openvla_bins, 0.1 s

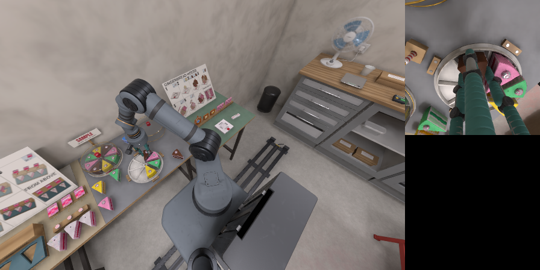R -355 113 863, -1 60 80, 88 -38 29, 40. Base. Camera 800, 0 -60 -80

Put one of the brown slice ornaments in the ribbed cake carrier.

128 128 128 128 128 128 100 128 128 128
